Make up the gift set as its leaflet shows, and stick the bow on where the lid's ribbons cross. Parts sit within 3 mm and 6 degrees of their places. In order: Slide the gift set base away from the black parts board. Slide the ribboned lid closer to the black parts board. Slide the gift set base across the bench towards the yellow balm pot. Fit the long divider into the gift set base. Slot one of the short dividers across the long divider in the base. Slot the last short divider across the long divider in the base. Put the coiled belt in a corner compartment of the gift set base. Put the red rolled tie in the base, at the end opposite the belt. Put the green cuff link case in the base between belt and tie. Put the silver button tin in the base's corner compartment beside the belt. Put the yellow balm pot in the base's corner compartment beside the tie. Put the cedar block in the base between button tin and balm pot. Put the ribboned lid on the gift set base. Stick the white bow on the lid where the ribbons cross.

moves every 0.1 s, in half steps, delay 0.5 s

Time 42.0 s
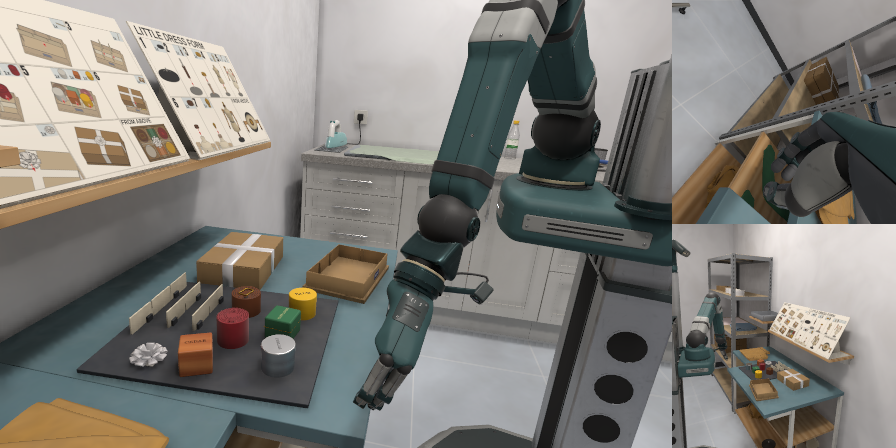C517 R516590355467593513471503404014t516532624i521562625m504562625e565460406

R507500393499482508500
R507500393498484507500
R507500393498484507500
R507500393498486507500
R506500398497488505500
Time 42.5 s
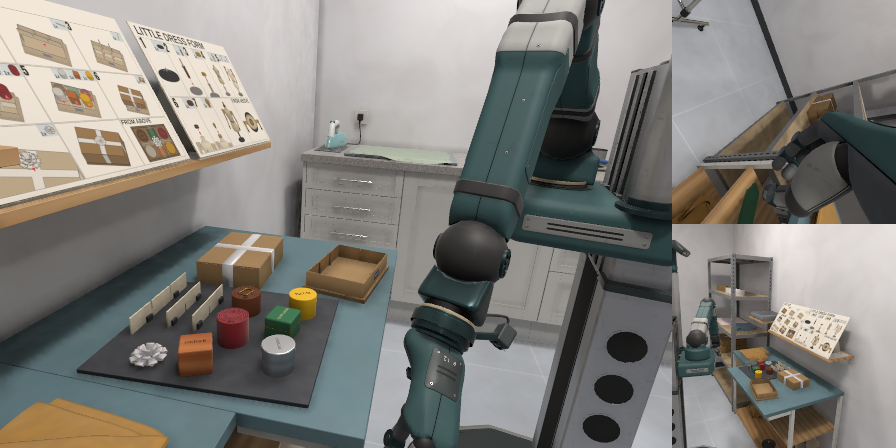C517 R517590326458590506492503400017t515531624i521563625m504563625e568470395

R505500410497490505500
R504500434498492504500
R504500458498494504500
R503498479
hold
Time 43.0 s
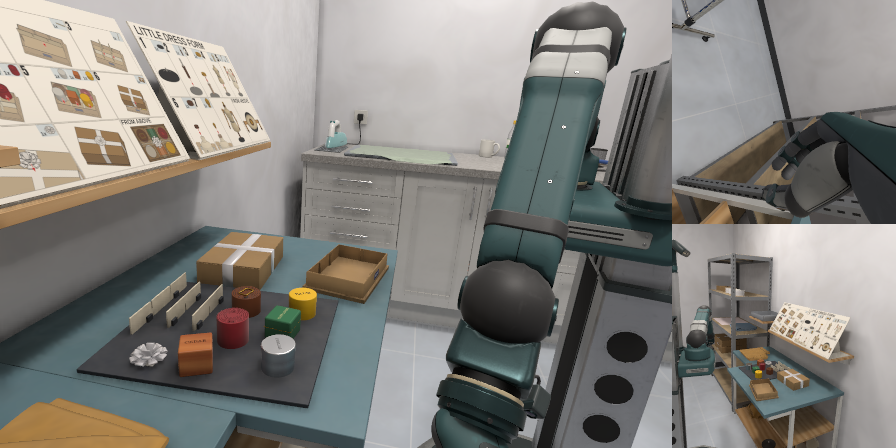C517 R518590298451587499507503400017t515531624i521563625m504563625e571485385

hold
R500500500
hold
hold
B500500496
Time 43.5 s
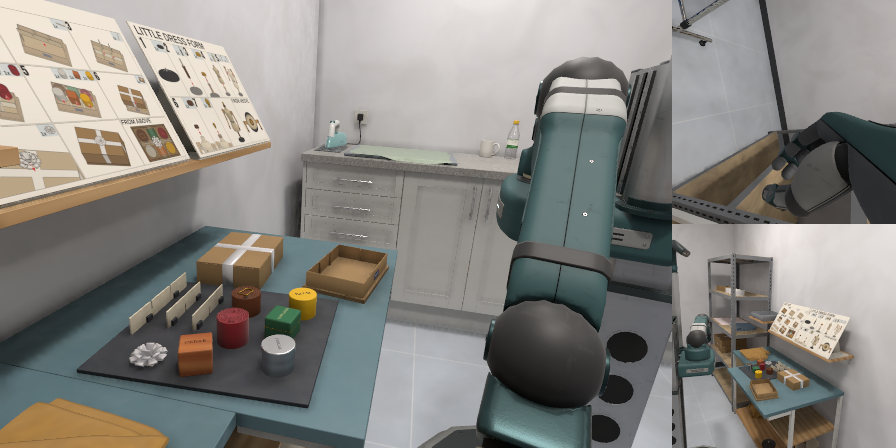C517 R518590282449586495514502401017t515531624i521563625m504563625e573499381

B500500490
B500500481
B500500474
R497500503 B500500466
B500500459
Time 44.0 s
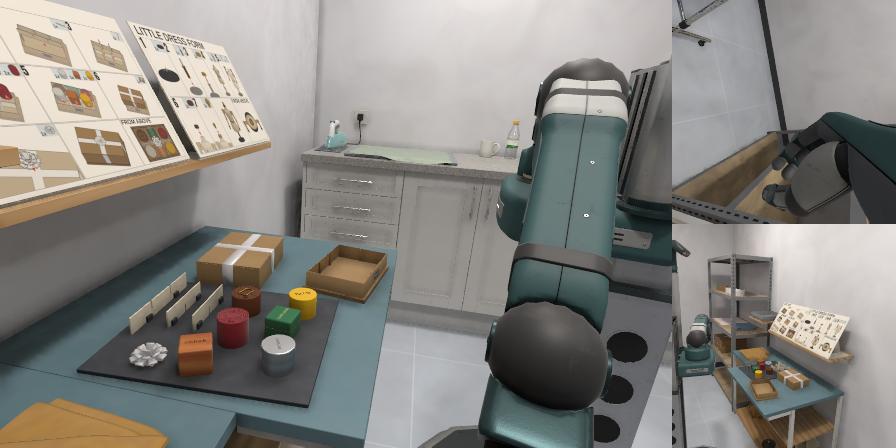C517 R518590282449586495514502401017t515531624i521563625m504563625e573499381

B500500453
B500500447
B500500441
R500498503 B500500435
B500500431
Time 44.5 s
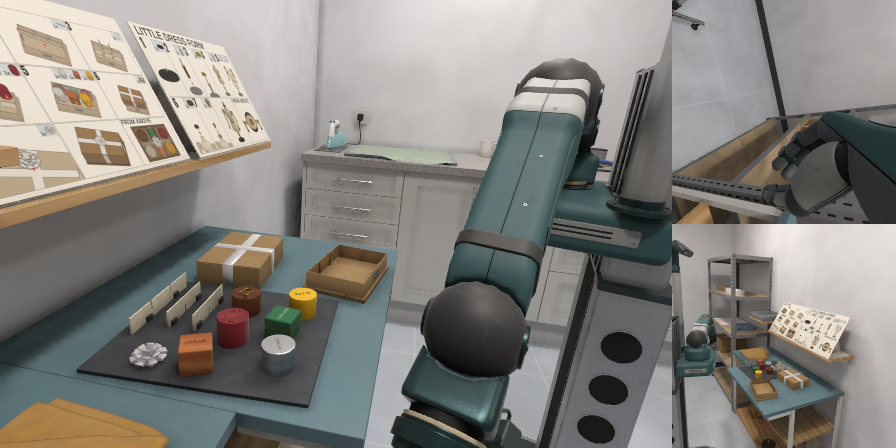C517 R503590292448586499504502400017t515531624i521563625m504563625e568499385

B500500427
R500500500 B500500423
R498500501 B500500419
B500500417
B500500416
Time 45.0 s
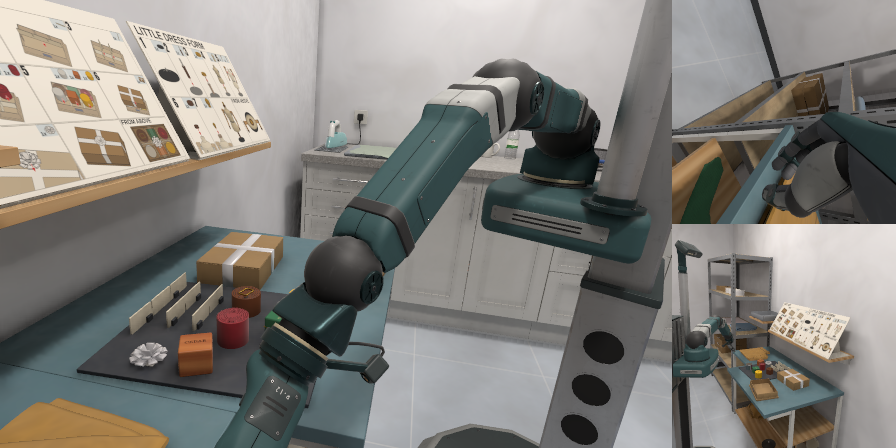C517 R472590322450586511483502401017t515531624i521563625m504563625e556499398

B500500415
B500500414
B500500414
B500500416
B500500418
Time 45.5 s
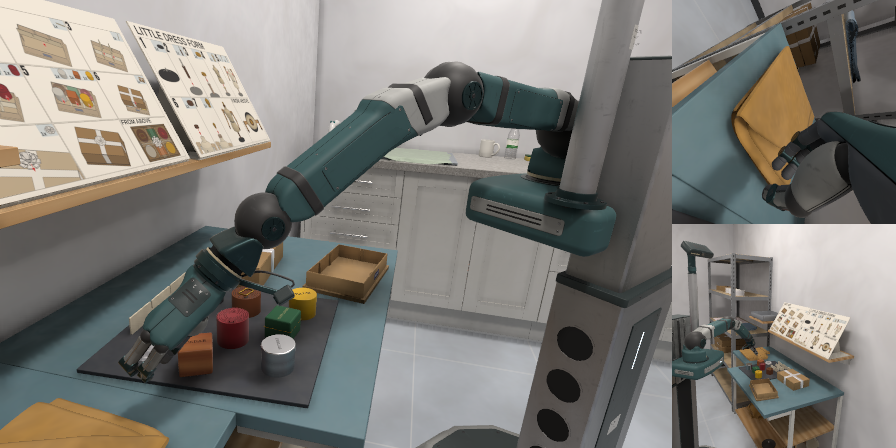C517 R441590372455586525455502411017t515531624i521563625m504563625e544499420

B500500421
B500500423
B500500427
B500500432
B500500437
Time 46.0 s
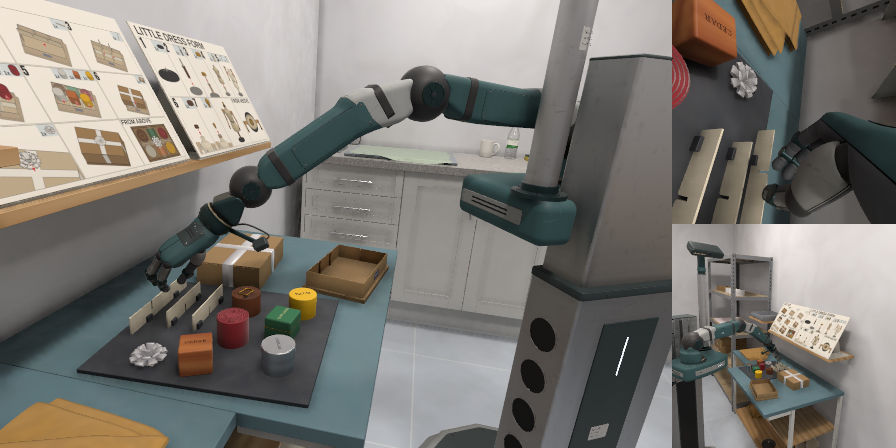C517 R426590433465586538430502429017t515531624i521563625m504563625e538499447

R502500499 B500500442
B500500448
B500500455
R499498498 B500500462
B500500469
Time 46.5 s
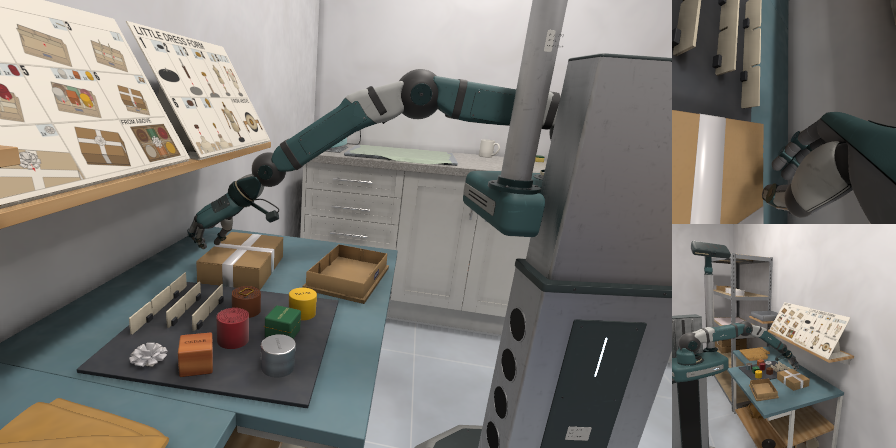C517 R429590487476586546413502451017t515531624i521563625m504563625e541499471

B500500476
B500500484
R500500497 B500500491
B499500497
B494500498
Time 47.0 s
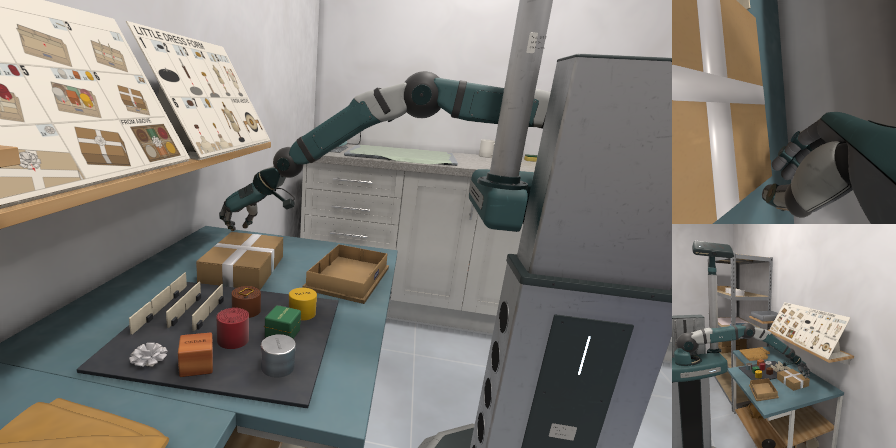C517 R438590520484586549406502466017t515531624i521563625m504563625e546499486

B487500497
B479500494
B472500492
B466500489
B460500487
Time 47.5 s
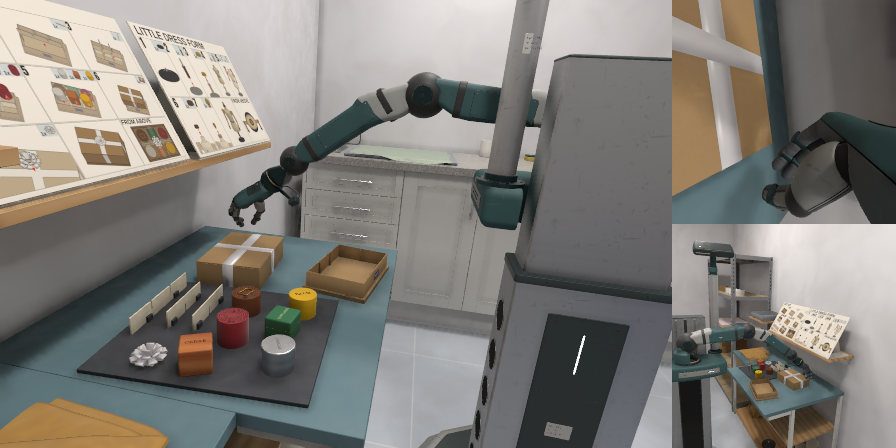C517 R441590528486586550405502470017t515531624i521563625m504563625e548499490

B454501485
B448501484
B443501483
B439501482
B435501480
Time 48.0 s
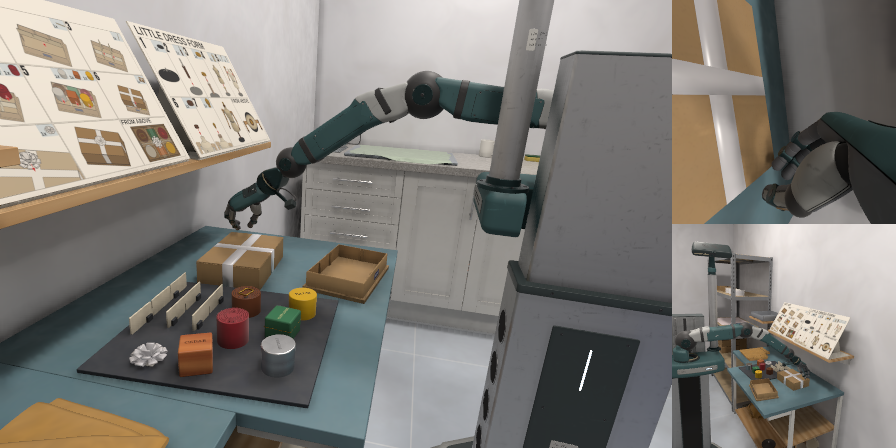C517 R440590519488586550404502473017t515531624i521563625m504563625e546499480

R501500502 B432501480
B430501478
B428502477
B426502477
B426502478
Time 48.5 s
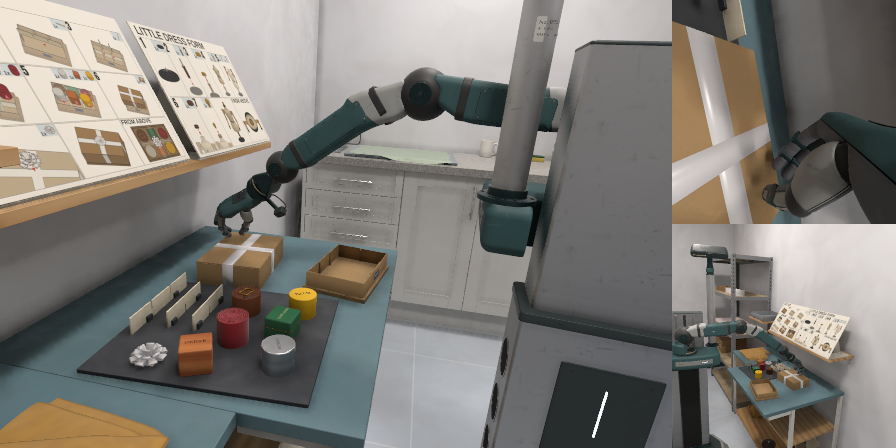C517 R438590502491586551402502479017t515531624i521563625m504563625e541499458

B426501479
B427501479
B429502478
B432502478
B434501481
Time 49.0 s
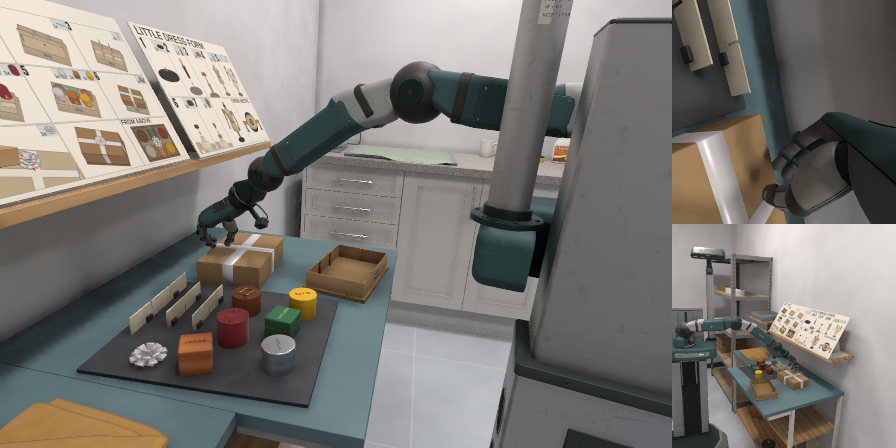C517 R433590481495586551401502487017t515531624i521563625m504563625e533499429

B438501483
R499498498 B442501482
B447501483
B453501485
B458501488
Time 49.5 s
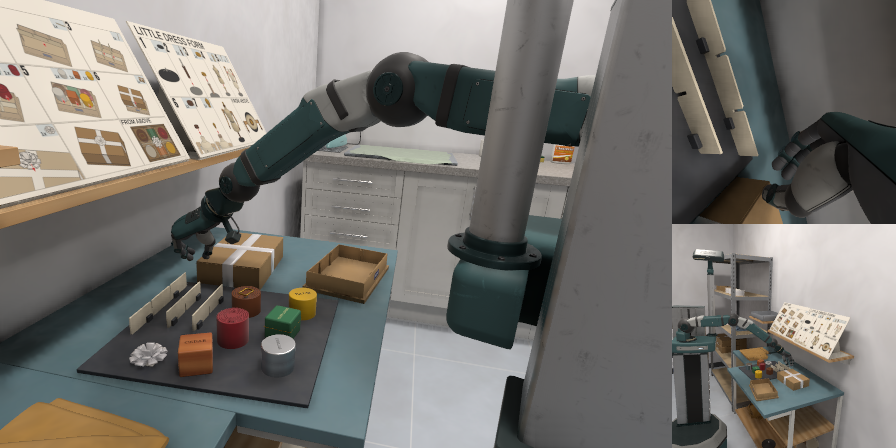C517 R427590462499586551400502495017t515531624i521563625m504563625e521499399

B464501490
B471500492
B478500495
B485500496
B492500496
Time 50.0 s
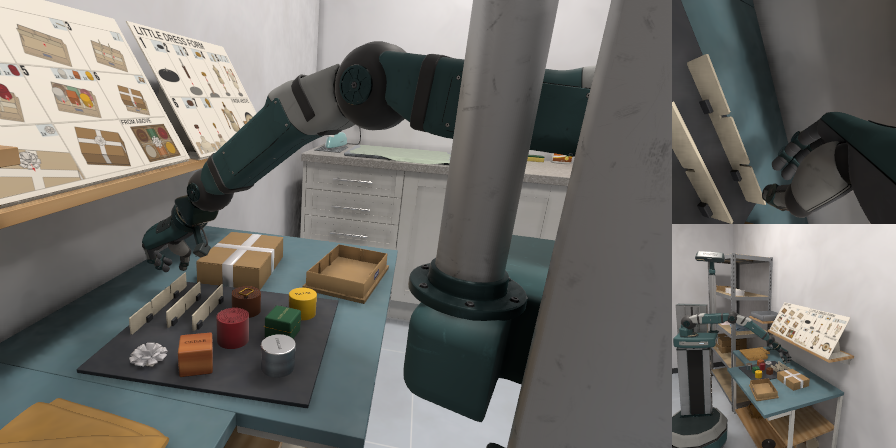C517 R420590444503586551400502502017t515531624i521563625m504563625e510499377

hold
hold
hold
hold
R501516494
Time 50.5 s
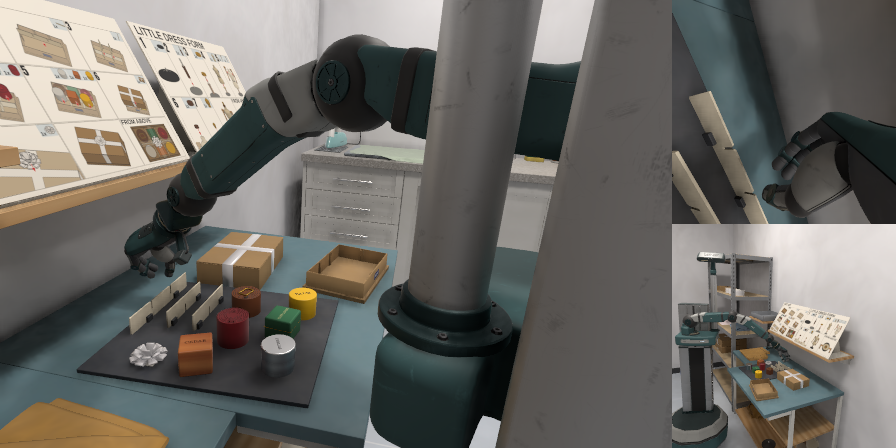C517 R416590437504586551400502504017t515531624i521563625m504563625e505499366

R499532490
R499544490500500500500
R501544494
R500538497
R502530499500500500500
